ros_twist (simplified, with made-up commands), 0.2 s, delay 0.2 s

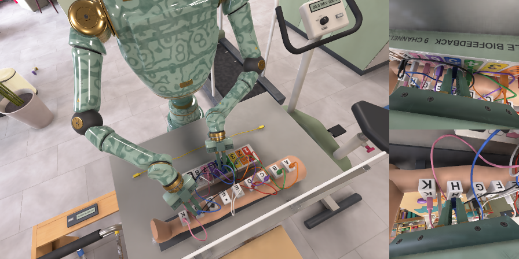R 594 -168 133, 66 25 -71, -35 94 0, 11. L 471 7 69, 74 -20 -64, 26 97 -1, 11. Base. Camera 715 -163 825, -52 15 -84, 40 91 -9

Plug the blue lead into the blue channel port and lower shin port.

right_twist: {linear: {x: 0.000, y: 0.000, z: 0.000}, angular: {x: 0.00, y: 0.00, z: 0.00}}
right_gripper: {position: 0.023}
left_twist: {linear: {x: 0.000, y: 0.000, z: 0.000}, angular: {x: 0.00, y: 0.00, z: 0.00}}
left_gripper: {position: 0.023}
cmd_vel: {linear: {x: 0.000, y: 0.000}, angular: {z: 0.00}}
